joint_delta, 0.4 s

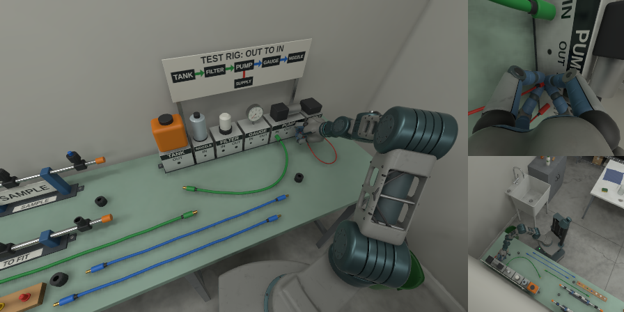R joints 62 -40 29 105 -30 4 18, 695 -194 52, 73 24 -64, 65 -53 54, 5, tips 0 -15 155, 7 0 153, 0 9 154, -18 0 157. Torso joints 504. Base. Head -4 47. Camera 16 157 636, 68 -4 -73, -7 -100 0

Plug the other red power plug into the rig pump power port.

R497500506496496493497495t500527482i466500470m500464469r545500463 B500500501
